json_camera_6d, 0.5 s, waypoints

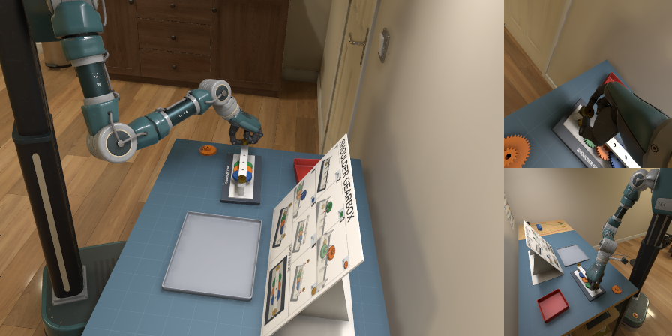R -20 -69 1404, -7 81 58, 97 -9 25, 9, tips 18 30 106, 19 63 108, 7 45 62, -10 42 56, -22 41 51. Base. Camera 801, 7 -82 -57
{"arm": {"position": [-0.020, -0.069, 1.404], "rotation": [-0.252, -0.573, 0.780, 0.965, -0.090, 0.246], "gripper": 0.009, "thumb": [0.018, 0.030, 0.106], "index": [0.019, 0.063, 0.108], "middle": [0.007, 0.045, 0.062], "ring": [-0.010, 0.042, 0.056], "little": [-0.022, 0.041, 0.051]}, "base": [0.000, 0.000, 0.000]}

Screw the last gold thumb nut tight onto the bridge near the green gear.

{"arm": {"position": [-0.025, -0.069, 1.405], "rotation": [0.739, -0.337, 0.583, 0.670, 0.458, -0.584], "gripper": 0.000, "thumb": [0.018, 0.036, 0.103], "index": [0.020, 0.054, 0.104], "middle": [0.007, 0.045, 0.062], "ring": [-0.010, 0.042, 0.056], "little": [-0.021, 0.041, 0.051]}, "base": [0.000, 0.000, 0.000]}
